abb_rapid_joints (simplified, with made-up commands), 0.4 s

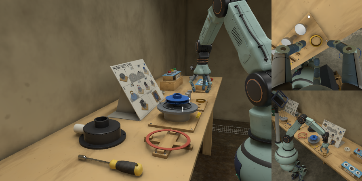R joints 60 25 97 11 54 92, 243 -438 87, 0 0 -100, -93 -37 0, 67, tips 0 -42 147, 36 21 146, -36 21 146. Torso joints 226. Base. Camera 86 792 372, 42 -88 -23, -91 -42 -4
MoveAbsJ [60.2,24.7,97.1,10.7,53.7,92.1], v10, fine, tool0;
g_MoveTo 67.4;
Set_thumb [0.0,-41.8,146.7];
Set_index [36.2,20.7,146.4];
Set_middle [-35.8,21.0,146.3];
Set_torso [226.4];
Set_base [0.0,0.0,0.0];

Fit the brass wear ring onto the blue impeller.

MoveAbsJ [59.9,26.1,98.3,11.2,50.8,91.1], v50, fine, tool0;
g_MoveTo 67.9;
Set_thumb [0.0,-42.3,146.8];
Set_index [36.0,20.5,146.4];
Set_middle [-35.5,20.8,146.3];
Set_base [0.0,0.1,0.0];
